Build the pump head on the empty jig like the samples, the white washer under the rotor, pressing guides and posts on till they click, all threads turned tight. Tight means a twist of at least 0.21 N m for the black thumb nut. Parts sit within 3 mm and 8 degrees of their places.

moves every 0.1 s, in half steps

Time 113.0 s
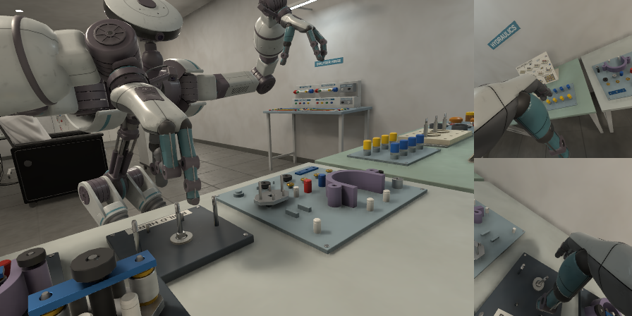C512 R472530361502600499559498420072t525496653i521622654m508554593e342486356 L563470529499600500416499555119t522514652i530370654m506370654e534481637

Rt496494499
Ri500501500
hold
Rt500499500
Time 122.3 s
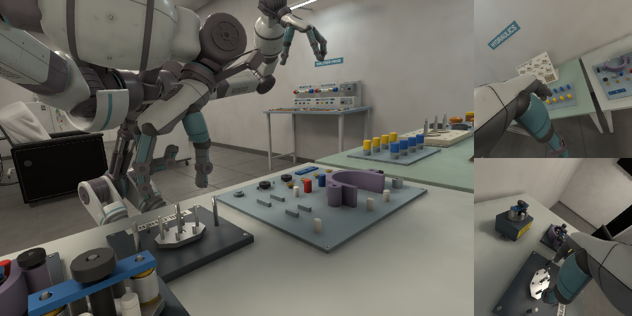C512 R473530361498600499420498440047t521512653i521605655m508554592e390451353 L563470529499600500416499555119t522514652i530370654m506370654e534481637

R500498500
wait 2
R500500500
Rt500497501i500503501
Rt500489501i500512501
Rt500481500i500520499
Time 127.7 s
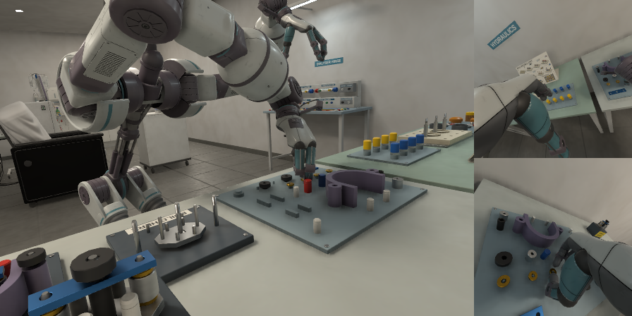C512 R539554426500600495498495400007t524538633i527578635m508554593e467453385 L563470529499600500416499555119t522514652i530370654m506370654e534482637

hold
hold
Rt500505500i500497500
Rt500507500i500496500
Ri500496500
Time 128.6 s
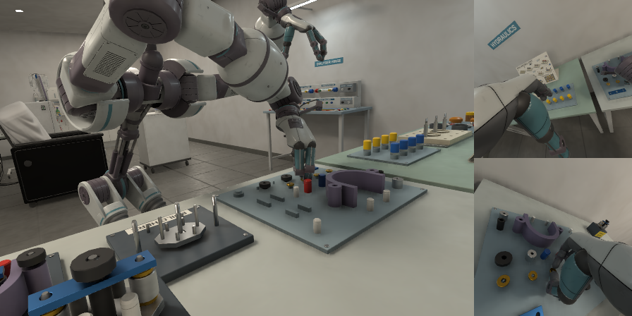C512 R539554426500600495498495400000t524543633i527573635m508554593e467453384 L563470529499600500416499555119t522514652i530370654m506370654e534482637

R500484500t501504499i501496499
R495472496i501496499m500500496
R489462491500498500500t500504499m500500496
R471462472500492500500t499498502i499501502m500501504e454468473
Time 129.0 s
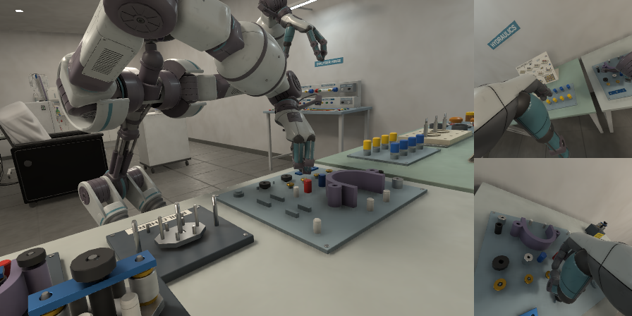C512 R539550426500600495498495400000t525547632i528569634m509554588e464450383 L563470529499600500416499555119t522514652i530370654m506370654e534482637

R442472444500484500500t499501502i499498502e420470449
R435484441500484500500t500502502i500497502e416476447
R462494467t500504500i501495500e453494469
R494498492t500501499i500499499e488498492
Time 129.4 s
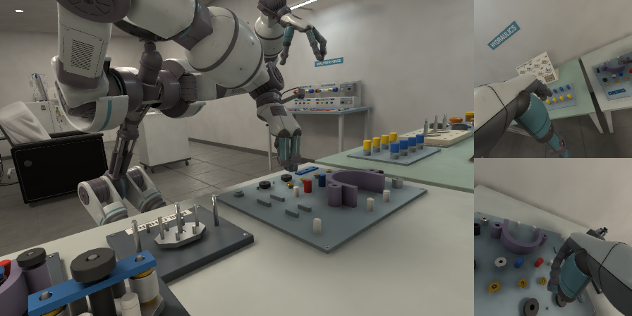C512 R528544415501600495508494400000t524548634i527567636m509554592e450446374 L562469529499600500417499555119t522514652i530370654m506370654e534482637

Rt500503498i500497498m500500499
Rt500502499m500500496
Rt501503499i501496499
Rt500502500i500498500m500500496
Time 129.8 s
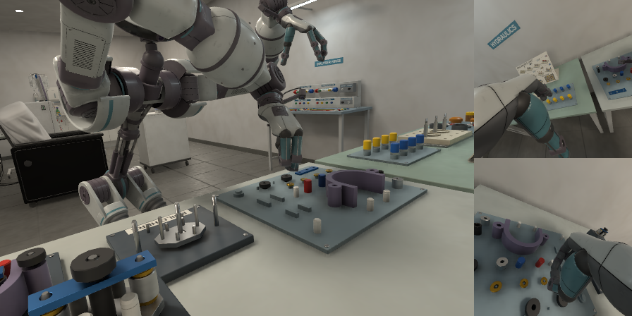C512 R528544416500600494508494400000t524549633i528566635m509554590e450446375 L563470530499600500416499555119t522514652i530370654m506370654e534482637

R500494500t500501499i500499499
R505480504t500498500i500503500m500499500
R515474513500496500500t500492500i499509500m500500503
R532494530500486500500t500490501i498512500
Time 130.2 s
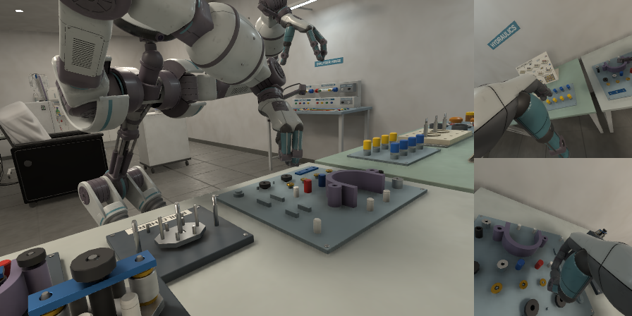C512 R529542416500600495508495400000t524548633i528567635m509554588e450444375 L563470529499600500416499555119t522514652i530370654m506370654e534481637

R545518542500478500500t500491500m500500503
R545532540500478500500i499505500m500500503
R534532527501484498500t500498500
R518526516
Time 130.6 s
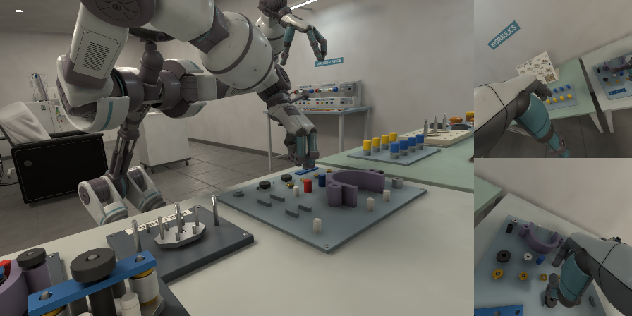C512 R538546425501600495523495403007t524538633i526578635m509554592e458447380 L563470529499600500416499555119t522514652i530370654m506370654e534482637

R506520505
R502512501e506500505
R500506500e502494504
R500502500e500500500
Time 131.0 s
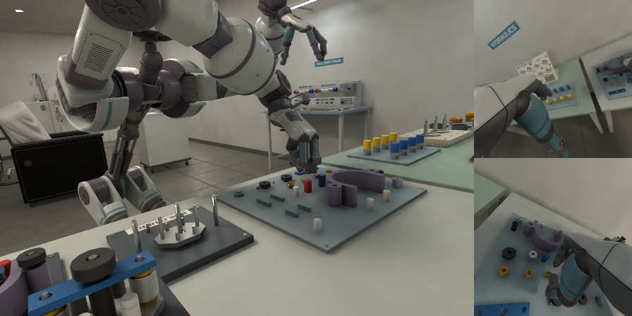C512 R539549425502600495524495403008t524538633i526578635m509554593e459448380 L563470529499600500416499555119t522514652i530370654m506370654e534482637

R500502500
hold
hold
hold
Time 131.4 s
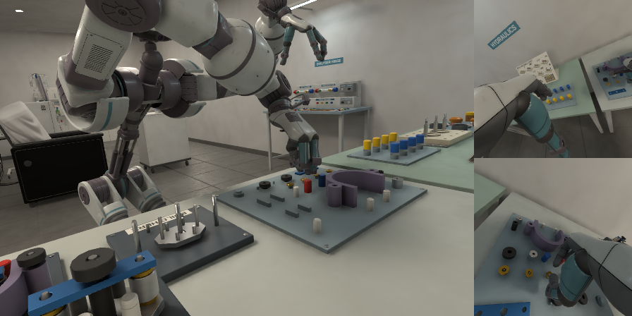C512 R539550425502600495524495403008t524538633i526578635m509554593e460449380 L563470529499600500416499555119t522514652i530370654m506370654e534481637

R499514502
R499524502
R500524500
R503514500
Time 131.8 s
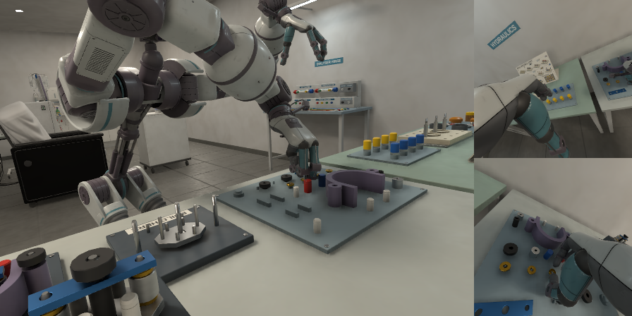C512 R539554426502600495524495403008t524538633i526578635m509554593e461451380 L563470529499600500416499555119t522514652i530370654m506370654e534481637

R500506500
hold
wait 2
Rt500503500i500498500
Rt500506500i501495500
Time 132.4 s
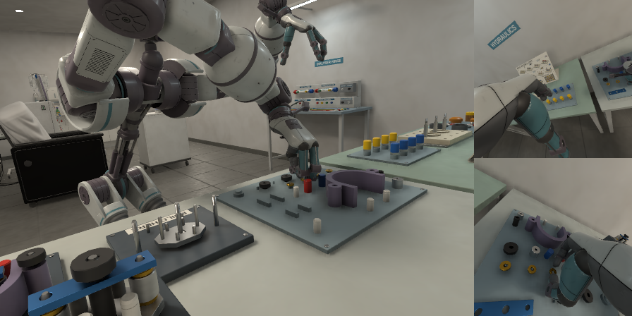C512 R539554426502600495524495403007t524538633i526578635m509554593e461452380 L563470529499600500416499555119t522514652i530370654m506370654e534481637

hold
Rt500504500i501495500
Rt500498500i500495500
Rt500500499i500498499
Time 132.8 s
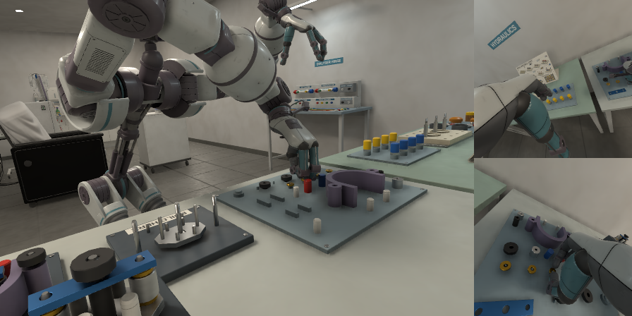C512 R539554426502600495524495403001t524542634i527574636m509554593e461451380 L563470529499600500416499555119t522514652i530370654m506370654e534481637

Rt501503498i501497498m500500497
Rt501506497i501497497m500499496
hold
R500490500t501507497i501495497m500500496
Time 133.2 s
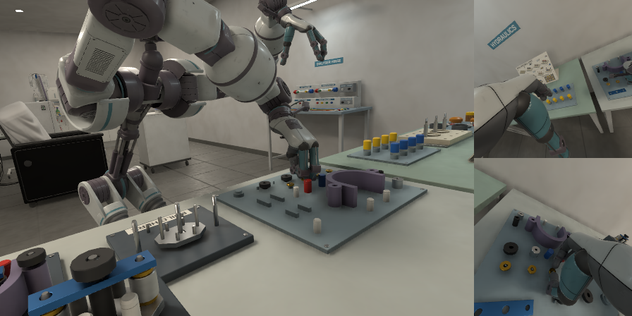C512 R539554426502600495524495403002t524541633i527573635m509553589e461451380 L563470529499600500416499555119t522514652i530370654m506370654e534481637

R500478500i501494498m500500496
R494466495500498500500m500500496
R482460484m500500496
R455466458500494500500
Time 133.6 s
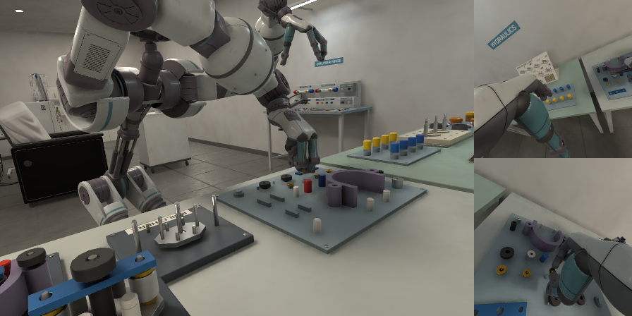C512 R538549425502600495525495403001t524542633i527573636m509553585e457448379 L563470529499600500416499555119t522514652i530370654m506370654e534481637

R429478432500488500500m500500496e403480444
R414484416500486500500e380482437
R411484414500488500500m500501497e368490438
R409484415502488501500e359498443
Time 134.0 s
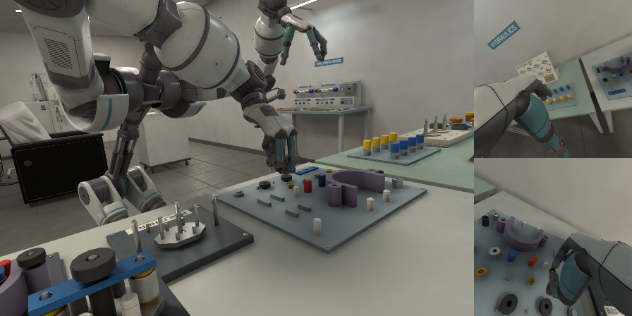C512 R520543407503600495533495406001t524542633i527573636m509554581e432444365 L563470529499600500417499555119t522514652i530370654m506370654e534482637

R411486417500486503500
R411484417499486502500m500501499
R411486417500488500500e337528464
R411486414500488500500e328532475
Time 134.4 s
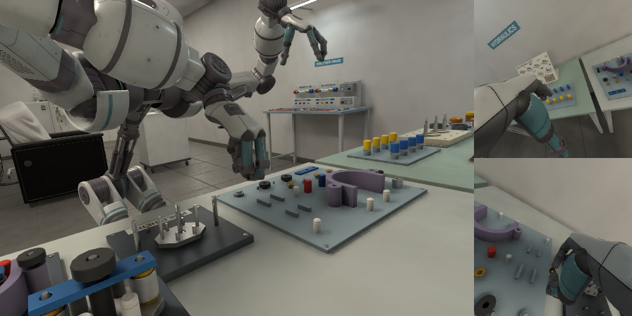C512 R501540389502600496543495410002t524542633i527573636m509555579e398448355 L563470529499600500417499555119t522514652i530370654m506370654e534482637

R412484415500486500500e326548486
R412484418499488502500e327562494
R414486419499488502500e336574508
R423488424500488500500
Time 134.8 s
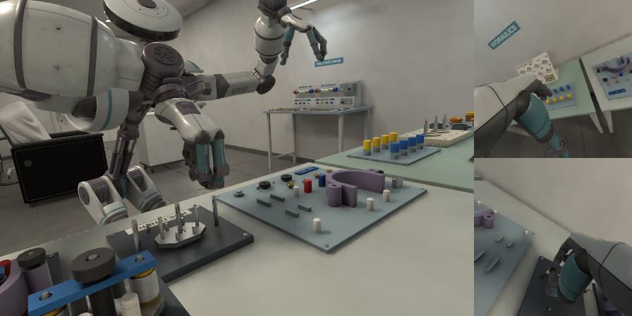C512 R482537371503600496552495415002t524542633i527573636m509555579e360461354 L563470529499600500417499555119t522514652i530370654m506370654e534482637

R430488431500490500500e371598523
R436496439500490500500e394600527
R447508448499492502500e417582525
R462518464
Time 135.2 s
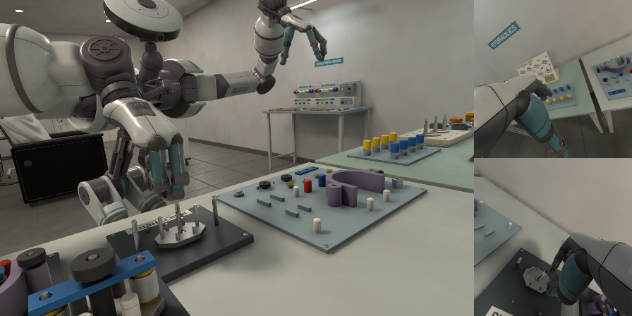C512 R468536357503600496559495419002t524542633i527573636m509555579e336481359 L563469529499600500417499555119t522514652i530370654m506370654e534482637

R483526483500498500500
R497522495
R500516500
R500508500
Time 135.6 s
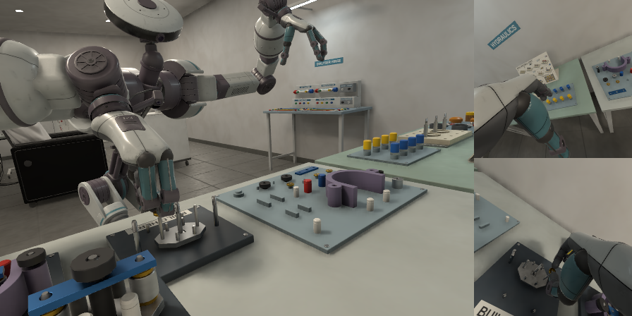C512 R465541355503600496559495420002t524542633i527573636m509555579e333485361 L563470529499600500416499555119t522514652i530370654m506370654e535482636

hold
hold
hold
R500510503498500499500t501506498i501494496
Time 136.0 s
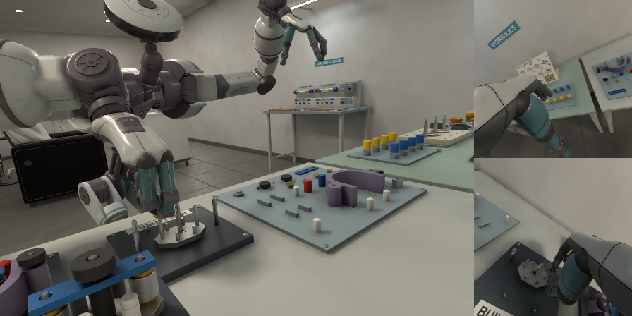C512 R465541355503600496559495420002t524542633i527573636m509555579e333485361 L563470529499600500416499555119t522514652i530370654m506370654e535482636

R499520504
R497536503
R499548502
R500542500
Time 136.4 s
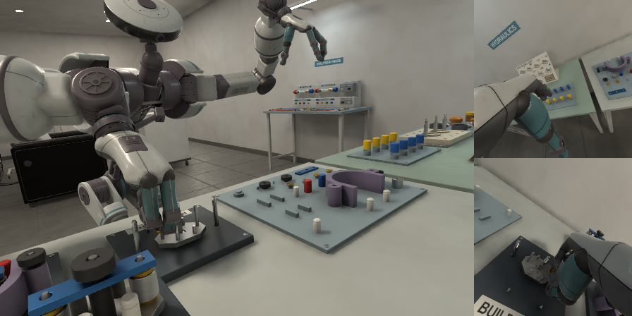C512 R465549356503600496559494420003t524541634i527573635m509555579e333486361 L563470529499600500416499555119t522514652i530370654m506370654e535482636

R500524500
R500510500
hold
hold
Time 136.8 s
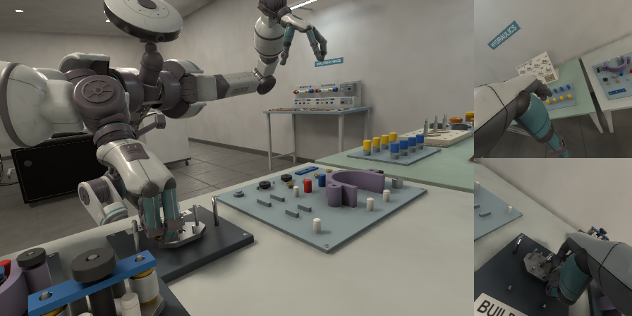C512 R465551356504600496559494420003t524541634i527573635m509555579e333486361 L563470529499600500416499555119t522514652i530370654m506370654e535482636

R500500500
Rt500505498i500496498
Rt500502499i500499499
Rt500499500i500501500
hold
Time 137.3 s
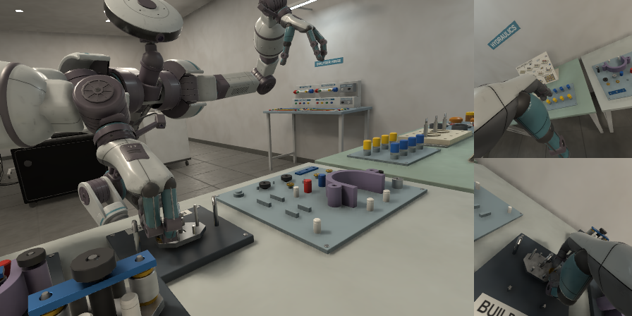C512 R465551356504600496559494420003t524541634i527573635m509555579e333486361 L563470529499600500416499555119t522514652i530370654m506370654e535482636

Rt500498500i500501500
Rt500497500i500504500m500499504
Ri499505500m500499508
Rm500498509
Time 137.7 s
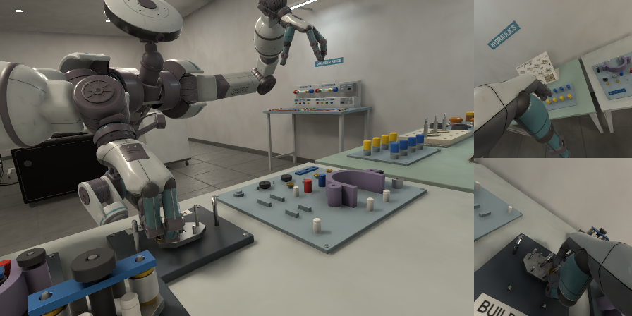C512 R465551356504600496559494420006t524538634i527576635m509554583e333486361 L563470529499600500416499555119t522514652i530370654m506370654e535482636

Rt500500499m500500508
Rm500500506
R500496500m500501504
R502476501
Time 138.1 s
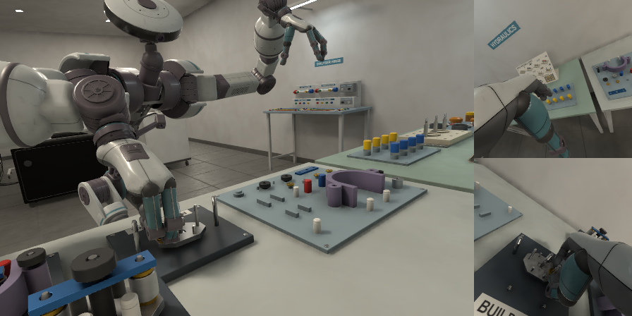C512 R465551356504600496559494420007t524538633i526578635m509554592e333486361 L563470529499600500416499555119t522514652i530370654m506370654e535482636

R505452504
R521430521500496500500m500500501e522486490 Le502500501
R544422541500492500500e549476477 Le502500501
R571448562499488502500
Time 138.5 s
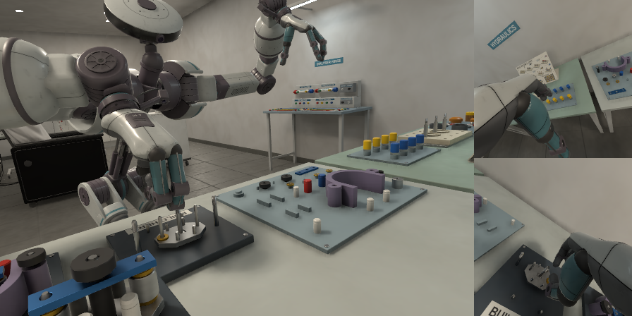C512 R468540359504600496561494421008t524538633i526578635m509554593e338484359 L563470529499600501416499555119t522514652i530370654m506370654e535482636

R589484578500484503500
R596506584502482501500
R595514586501482498500
R593516585501484498500
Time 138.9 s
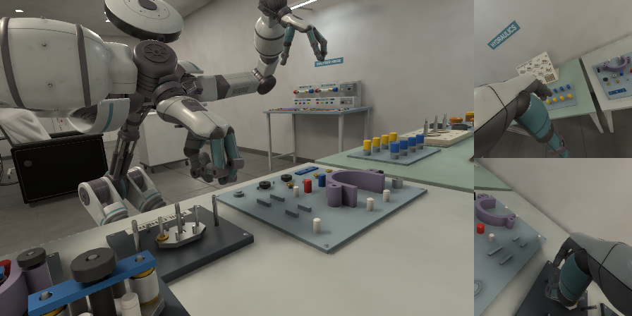C512 R490537378504600496571495430008t524538633i526579635m509554593e363474351 L563470529499600501416499555119t522514652i530370654m506370654e535482636

R593514585500484500500e635468485
R595514586500482500500e631468493
R595516586501482498500e629474501
R593516585501484498500 Le502504501
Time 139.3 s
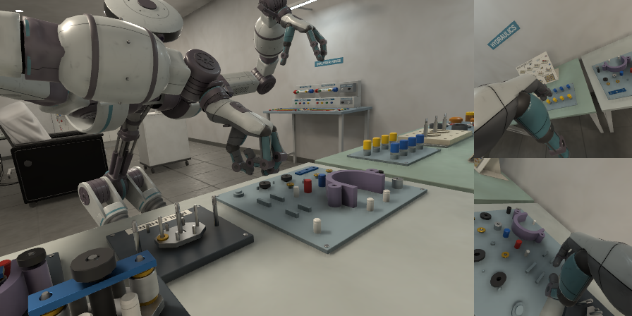C512 R508539394504600496578495438008t524538633i526579635m509554593e393468350 L563470529499600501416499555119t522514652i530370654m506370654e534481636

R593514585501484498500
R593516585501484498500
R595514583500484497500e619498528
R593514582500482497500e617498536
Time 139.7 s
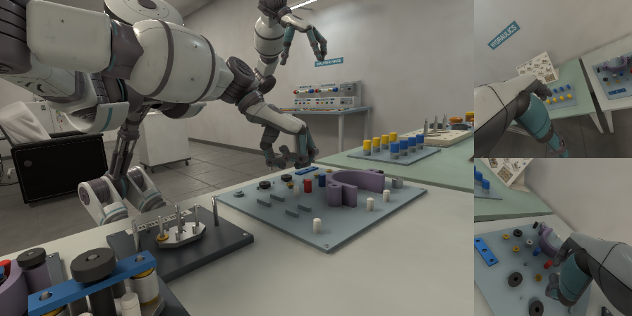C512 R531543415504600497586495449008t524538633i526579635m509554593e421466355 L563470529499600501416499555119t522514652i530370654m506370654e535482636

R589514581501484498500e607500538 Le498500499
R575512569501486498500
R557514553501488498500
R539512531
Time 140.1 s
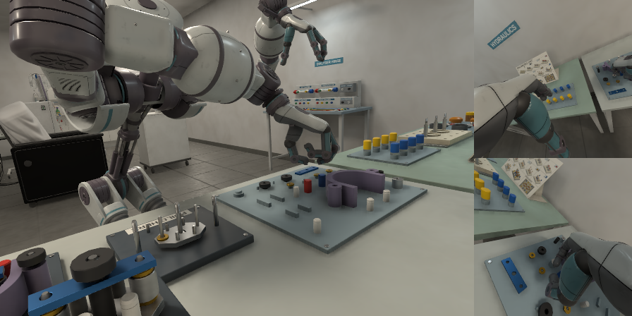C512 R546546430504600498591495458008t524538633i526579635m509554593e441467362 L563470529499600500416499555119t522514652i530370654m506370654e535482636

R519520514500498497500
R507516504498498499500
R501510498
hold
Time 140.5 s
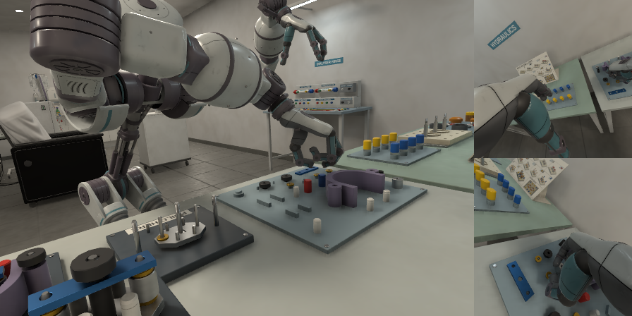C512 R551549433505600498592495460008t524538633i526579635m509554593e445469364 L563470529499600500416499555119t522514652i530370654m506370654e535482636

R500504500
R500502500
hold
hold
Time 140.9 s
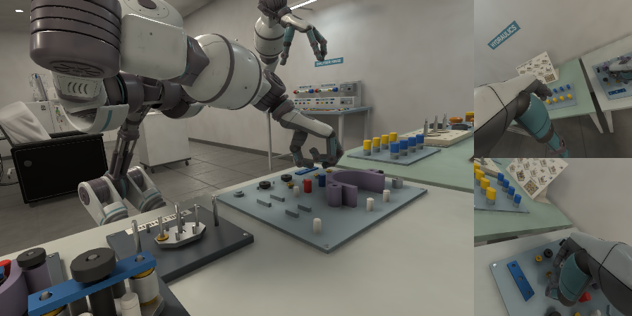C512 R551550433505600498592495460008t524538633i526579635m509554593e445469364 L563470529499600500416499555119t522514652i530370654m506370654e535482636

R498512499
R497524500
R500524500
R502514501
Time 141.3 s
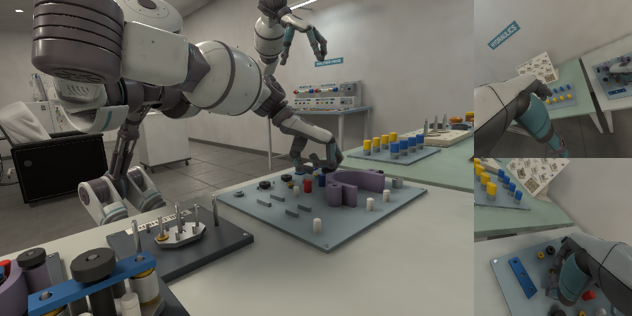C512 R550554433505600498592495460008t524538633i526579635m509554593e445472364 L563470529499600500416499555119t522514652i530370654m506370654e535482636

R500506500
hold
R500500500
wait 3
Rt500503500i500497500
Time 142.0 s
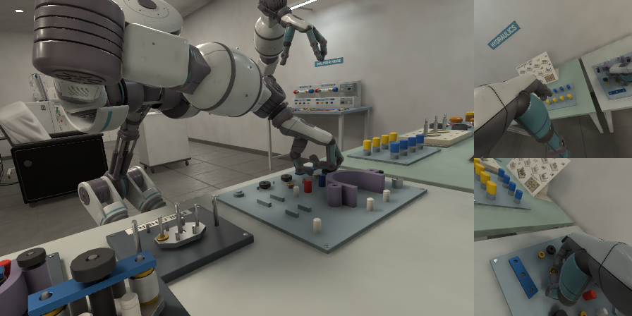C512 R550554433505600498592495460008t524538633i526579635m509554593e445472364 L563470529499600500416499555119t522514652i530370654m506370654e535482636

Rt500504500i501495500
Rt500504500
Rt500503500i501495500
Rt500499500i500498500
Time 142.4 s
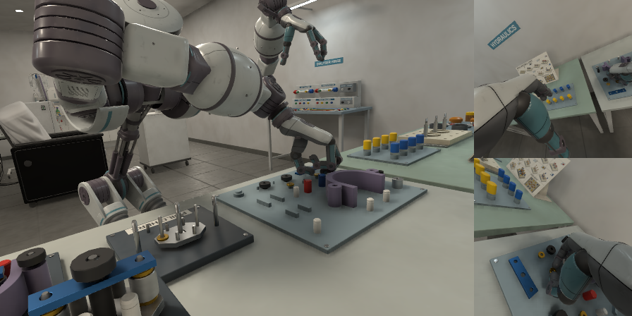C512 R550554433505600498592495460002t524542633i527574635m509554593e445472364 L563470529499600500416499555119t522514652i530370654m506370654e535482636

Rt500500499m500500499
Rt500502498i500497498m500500497
Rt501504498i501496498m500499496
R500494500m500500496
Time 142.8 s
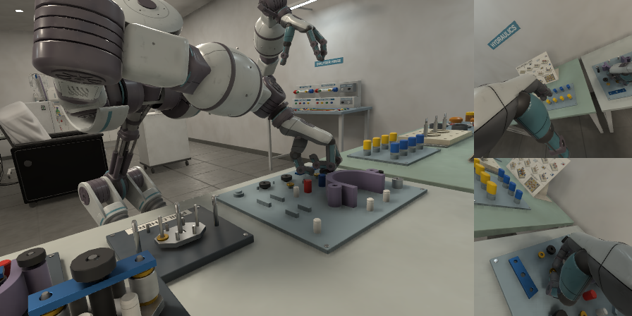C512 R550554433505600498592495460002t524541633i527573635m509554590e445472364 L563470529499600500416499555119t522514652i530370654m506370654e535482636

R500484500t501506498i501495498m500500496
R495472496m500500496e492476501
R486462488500502500500m500500496 Le500500500
R465462467500508500500m500500496
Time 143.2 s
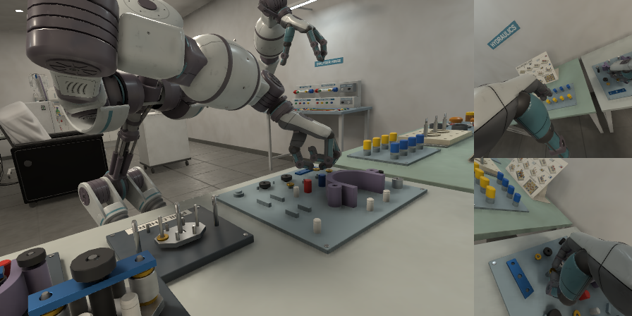C512 R550550432505600498592494460002t524541633i527573636m509554586e443468363 L563470529499600500416499555119t522514652i530370654m506370654e535482636

R436472439501514498500
R412486418502518501500i501494497m500500496
R405488411502520501500
R405488411500520500500e383498467
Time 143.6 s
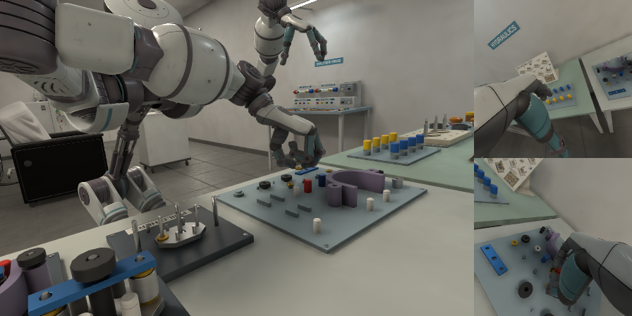C512 R535545418505600498587495450002t524541633i527573636m509554582e422468355 L563470529499600500417499555119t522514652i530370654m506370654e534482636

R405488411499520502500m500501498e381500472
R405486411499520502500e375504478
R403488410499520502500e374512486
R405490409500520503500e373514493
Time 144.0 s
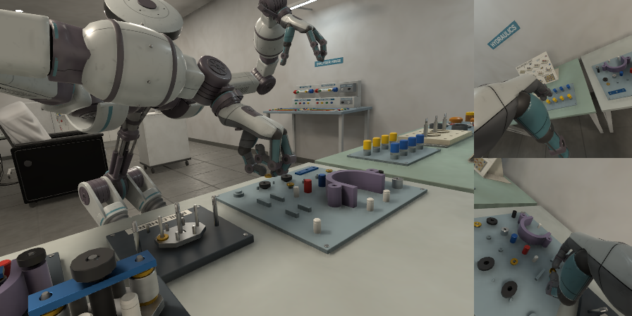C512 R511542397505600497577494436002t524541633i527573636m509555579e394469349 L563470529499600500417499555119t522514652i530370654m506370654e534482636

R406488410500520503500e371518499
R405488411499520502500e371522507
R406488413499520502500
R417488419499520502500
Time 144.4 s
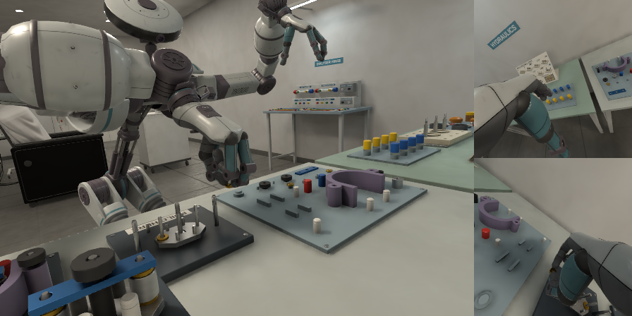C512 R491539377505600496566494426003t524541633i527573636m509555579e365474351 L563470529499600500417499555119t522514652i530370654m506370654e535482636

R429490432499516502500
R450498451499510502500
R468512470500508503500
R485516484
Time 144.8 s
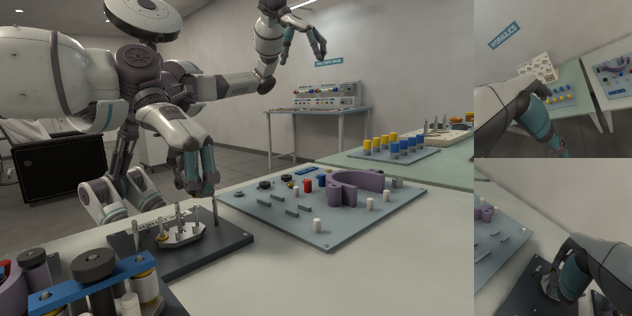C512 R479539366504600496559495420003t524541633i527573636m509555579e350480354 L563470529499600500416499555119t522514652i530370654m506370654e535482636

R497512495
R500508500
R500504500
hold
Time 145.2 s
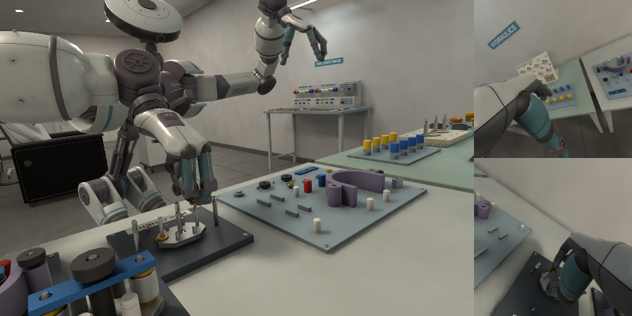C512 R478541365503600496559495419003t524541633i527573636m509555579e350480354 L563470529499600500416499555119t522514652i530370654m506370654e535482636

R500500500
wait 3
R500510500
R499522502e500498500
R499538502
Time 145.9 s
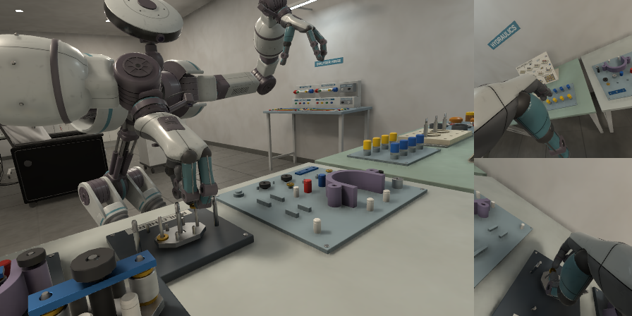C512 R478543365503600496559495419002t524541633i527573636m509555579e350480354 L563470529499600500416499555119t522514652i530370654m506370654e535482636

R502546501498500499500
R500540500
R500524500
R500510500
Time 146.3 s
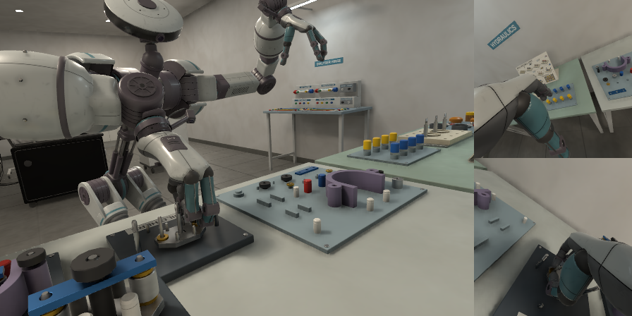C512 R478551365503600495559494419002t524541633i527573636m509555579e351482353 L563470529499600500416499555119t522514652i530370654m506370654e535482636

hold
hold
hold
Rt500503499i500497498
Rt500499500i500499500
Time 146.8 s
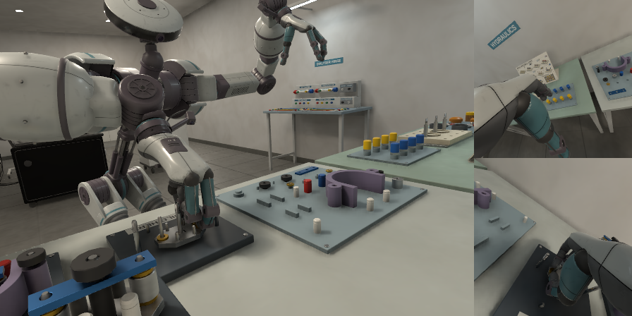C512 R478551365503600495559494419002t524541633i527573636m509555579e351482353 L563470529499600500416499555119t522514652i530370654m506370654e535482636

Ri500501500
Rt500499500
Rt500499500i500502500
Rt500498500i500502500
Rt500497500i500503500
